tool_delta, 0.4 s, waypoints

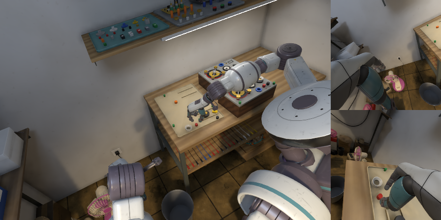R 56 887 801, -1 100 0, -97 0 23, 14, tips 21 34 154, 23 82 155, 9 54 93. L -232 651 308, 0 100 0, 69 0 -72, 119, tips 21 14 152, 30 -130 154, 6 -130 154. Base. Camera 944, -11 69 72, 99 16 0

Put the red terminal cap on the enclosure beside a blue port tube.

R503499531501499499501t500500500i500500499m500500500 L500500500 B500500500
